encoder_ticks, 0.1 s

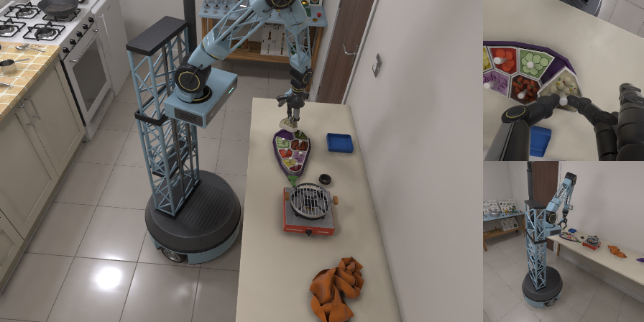R joints -14 36 23 129 -30 21 -64, 462 283 138, -3 4 -100, -57 82 5, 9, tips 0 -18 174, 30 107 171, 0 14 176, -30 105 172. Torso joints 606. Base. Camera 732 -1133 1278, -24 65 -72, 92 40 5
1894,2452,2310,3513,1707,2286,1319,9,0,-18,174,30,107,171,0,14,176,-30,105,172,606,0,0,2048

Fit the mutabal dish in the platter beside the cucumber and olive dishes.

1914,2473,2312,3526,1644,2269,1253,0,0,0,166,30,107,171,0,-14,162,-30,109,169,606,0,0,2048
